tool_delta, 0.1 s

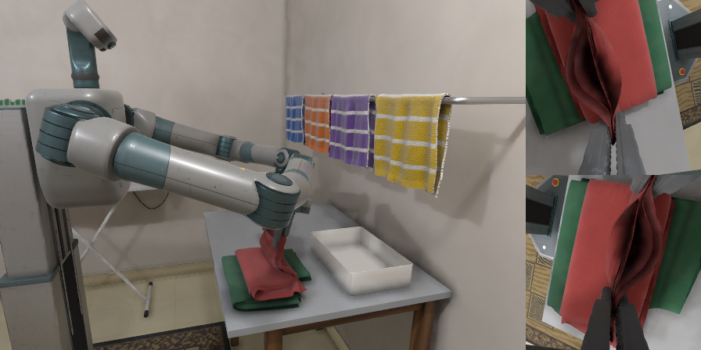R 47 458 937, -26 96 -10, 90 28 34, 7. L 14 459 1073, -28 96 -3, -95 -29 -12, 7. Base. Camera 1392, 0 24 97, 100 0 0

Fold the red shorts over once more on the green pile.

R498529513508500500497 L497471513492500500497
